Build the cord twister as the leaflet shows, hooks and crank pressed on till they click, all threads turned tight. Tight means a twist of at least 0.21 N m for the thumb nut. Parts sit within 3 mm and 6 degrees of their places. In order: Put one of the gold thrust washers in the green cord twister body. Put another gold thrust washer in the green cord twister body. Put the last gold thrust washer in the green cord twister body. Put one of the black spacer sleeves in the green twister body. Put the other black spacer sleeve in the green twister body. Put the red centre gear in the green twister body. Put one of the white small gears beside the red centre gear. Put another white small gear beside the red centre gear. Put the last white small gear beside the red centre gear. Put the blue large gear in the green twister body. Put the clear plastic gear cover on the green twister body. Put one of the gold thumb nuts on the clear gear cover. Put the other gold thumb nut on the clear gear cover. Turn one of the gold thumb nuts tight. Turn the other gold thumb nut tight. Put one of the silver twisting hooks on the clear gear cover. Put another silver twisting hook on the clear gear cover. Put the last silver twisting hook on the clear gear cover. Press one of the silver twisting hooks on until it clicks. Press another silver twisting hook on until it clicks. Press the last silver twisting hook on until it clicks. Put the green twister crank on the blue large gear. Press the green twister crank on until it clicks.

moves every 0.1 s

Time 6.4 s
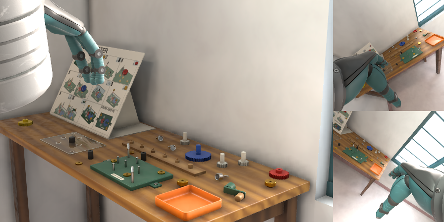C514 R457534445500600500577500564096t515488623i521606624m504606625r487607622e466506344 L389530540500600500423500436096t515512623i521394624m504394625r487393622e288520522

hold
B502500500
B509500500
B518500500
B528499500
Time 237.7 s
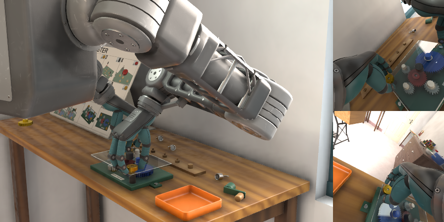C514 R479604535499600500420499440033t515523624i524570625m506571625r490540566e542553478 L473603582499600500407499463033t515477624i524429626m506430625r490460566e363532580

R500499500500458500500 L500499501501457499500
R500499500500477500500 L501498501501476499500
hold
hold
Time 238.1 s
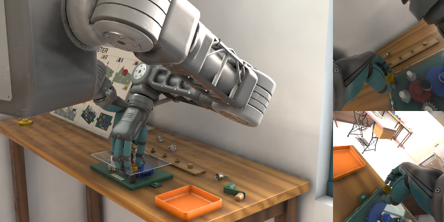C514 R479603535499600499449499414033t515523624i524570625m506571625r490540566e537550486 L472603582500600500429500430033t515477624i524429626m506430625r490460566e365541577

Rt500503500i499496500m500495500 L501501499500500500500t500495500i500506500m501505500
hold
Rt500503500i500496500m500495500 Li500506500m500505500
Rt500503500i500496500m500495500 Lt500501500i500506500m500505500
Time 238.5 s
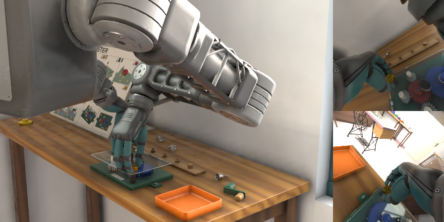C514 R479603535499600500448499414026t515525624i523566625m506566625r490540566e537550486 L473603582500600500429500430024t515473624i524434626m507434625r490460566e366541577

Rt500498500i500496500m500495500 Li500506500m500501500
Ri500496500m500499500 Lt501495499i500503499m500502499
Rt500502500i500499500m500498499 L499500499t502486497i499505498m500505498r500500498
Rt500511498i499496499m500495498r500500498 Lt502480494i498509496m499509496r500500497
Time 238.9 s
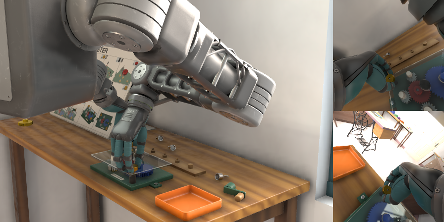C514 R479603535499600499448499414024t515525624i524563625m506564625r490540566e537550486 L473603582500600500429500430021t515472624i524436626m507435625r490460565e366541577

Rt501518496i499493498m500491497r500500497 Lt501484496m499508497
Rt501513497i499494498m500493497r500500497 Lt501484495i498511496m499510496r500500497
R500501501500511500500t501513497i499493498m500492497r500500497 L500500500500511500500r500500497
R500501501500530499500r500500497 L500500500500531501500t502482495
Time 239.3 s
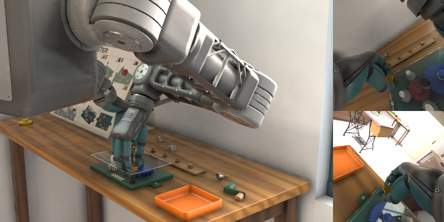C514 R479604535499600499440499420021t515527624i524563625m507564625r490540562e538550485 L473603582499600500422500438020t515471624i523437625m506436625r490460561e365541577

R500501500500543500500t501514497m499491497r500500497 L499501499500544501500t502481494i499511496m500510496r500500497e490471509
R501501500500543500500t501516496i499492498r500500497 L499501499500543500500e498461514
R501501500500539500500t502518495i498491497m499489496r500501497 L499500500499538500500i498511497r500499497e506459515
R500501501500536500500i498490497 L499500500499535500500e514461514
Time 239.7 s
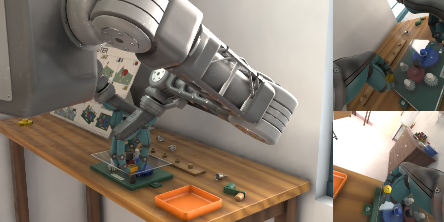C514 R479604535500600499406500465020t515528624i524563625m506564626r490541558e544554473 L473603582499600500400499491020t515471624i524437625m506436625r490459558e364527582

R501501500500534501500r500501498 L499501501499533500500
R501501500500533501500r500501498 L499501501500532500500r500499499
R501501500500532500500 L499501501500532500500e513500503
R501501501500534500500 L499501501500534501500
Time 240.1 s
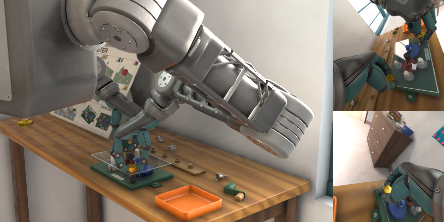C514 R479604535499600499401500510020t515528624i524563625m506564625r490542556e548556461 L473603582500600501407499536020t516471624i523436626m506436625r490458556e369521584

R501501501500539500500r500501500 L500501501500539501500
R501501500500545500500 L500501501499544501500t499482494i499512496r500499499
R501501500500549500500 L500501501499549500500e537512501
R501501500500553500500 L500501501500553500500
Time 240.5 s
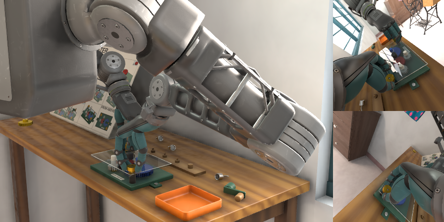C514 R479604535499600499420500560020t516528624i524563625m506564626r490543556e550559449 L473603582500600500438500579020t515471624i524436625m506436625r490457556e380525585

R501501500500556500500e480525473 L500501501500556501500e552503499
R501501499500557500500 L500501501500557501500
R501501499500558499500 L500500501500558501500
R502501499500559499500 L500500500501559501500e552497491
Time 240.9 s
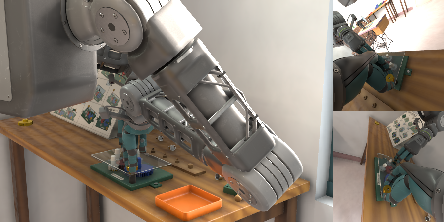C514 R479604535499600499486501599020t515528624i524563625m506564626r490543556e539571441 L473603582501600500512500599020t515471624i524437625m506436625r490457556e400527584

R502501499499560499500 L500500500501559501500
R502501499499559499500 L500500500501559501500e538492490
R501501499499559499500 L500500501501558502500
R501501498500558499500t503516495i498492497m500490496e440517523 L500500500501558502500t498483495i498510497m500508497e523488494
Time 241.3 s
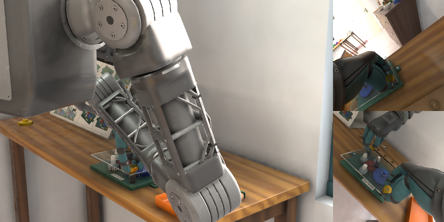C514 R479604536498600499563502578020t513528624i524562625m506564626r490543556e516583445 L473603582500600500581500559019t517471624i524437625m505437625r490457556e415524580

R501501498500543499500t503507498i499496499m500495498 L500500500500542501500t498492498i499504499m500503499
R500501499499520499500t503499500i499500500m500501500 L500500501500520500500t497501500i500499500m500499500
Rt504497501i500502500m500503500 L500500501500505500500t496503500i500498500m501496500
Rt504495501i500504500m500505501 Lt496505500i500495500m501496500
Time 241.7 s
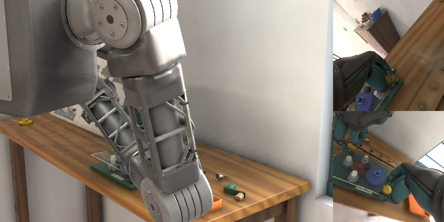C514 R480604535498600499587502549024t513526624i524565625m506565625r490543556e504585450 L473603582500600500597500525024t518474624i524435625m505434625r490457556e418521579

R499500499500500500500t503494500i500508500m500508500r500499503 Lt497506500i500493500m501494500r500501503
Rt502496500i499508500m500508500r500499505 Lt498504500m500495500r500503506
Rt501499500m500507500r500499505 Lt499501500i500497500m500497500r500502507
Ri500501500m500502500r500499505 Lr500501506
